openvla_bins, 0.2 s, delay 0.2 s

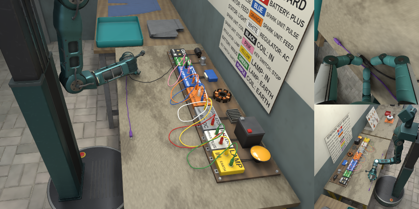R -160 -186 1369, -11 27 96, 12 96 -26, 22, tips 0 -20 136, 17 10 137, -17 10 135. Base. Camera 755, 3 -76 -65

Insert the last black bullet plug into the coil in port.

128 128 128 128 128 128 22 128 128 128 128 128 128 128 128 128 128 128 128
